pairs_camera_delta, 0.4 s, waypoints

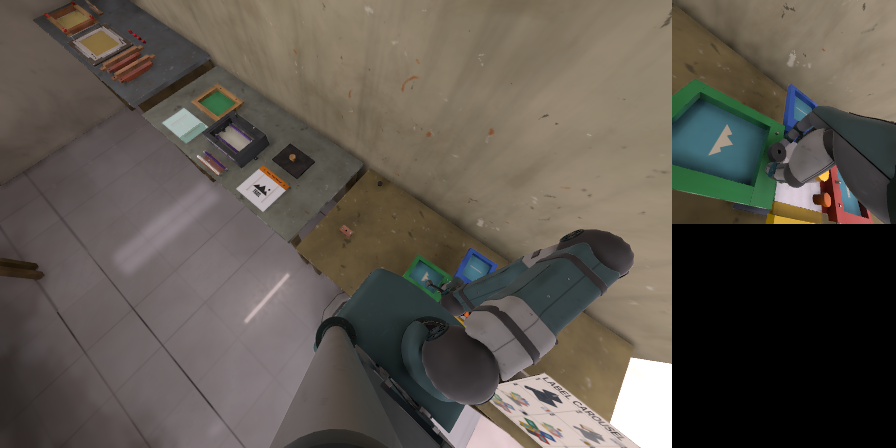R 451 266 930, -2 41 91, 82 -51 25, 17, tips 17 26 124, 15 72 126, 7 45 62. Base. Camera 1912, 0 -36 -93

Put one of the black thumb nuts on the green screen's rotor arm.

position x=-5 y=+2 z=-2 rotation rx=-2.4 ry=-1.8 rz=-2.0 grip=+14 thumb thumb_x=-2 thumb_y=-10 thumb_z=+1 index index_x=+0 index_y=+9 index_z=-1 middle middle_x=+0 middle_y=-1 middle_z=+9 | base forward=+0 left=+0 turn_left=+0.0
